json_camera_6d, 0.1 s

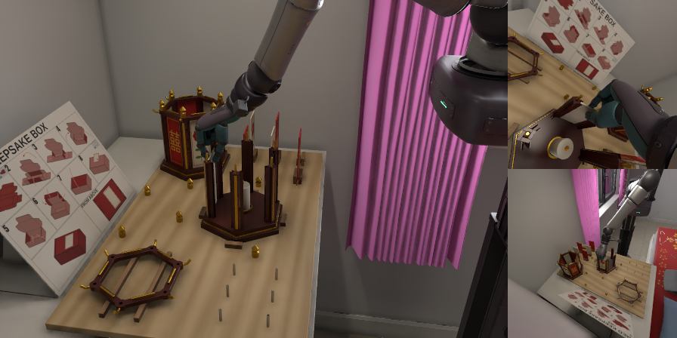R -99 -29 1121, -4 87 50, -98 -14 17, 0, tips 15 39 125, 16 57 126, 6 45 65, -9 41 58, -21 39 53. Base. Camera 696, 0 -88 -48
{"arm": {"position": [-0.099, -0.029, 1.121], "rotation": [-0.214, 0.478, -0.852, -0.976, -0.137, 0.169], "gripper": 0.000, "thumb": [0.015, 0.039, 0.125], "index": [0.016, 0.057, 0.126], "middle": [0.006, 0.045, 0.065], "ring": [-0.009, 0.041, 0.058], "little": [-0.021, 0.039, 0.053]}, "base": [0.000, 0.000, 0.000]}

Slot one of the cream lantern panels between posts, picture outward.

{"arm": {"position": [-0.099, -0.029, 1.121], "rotation": [-0.214, 0.477, -0.852, -0.976, -0.137, 0.169], "gripper": 0.014, "thumb": [0.015, 0.026, 0.125], "index": [0.015, 0.069, 0.126], "middle": [0.006, 0.046, 0.069], "ring": [-0.009, 0.039, 0.061], "little": [-0.021, 0.039, 0.056]}, "base": [0.000, 0.000, 0.000]}
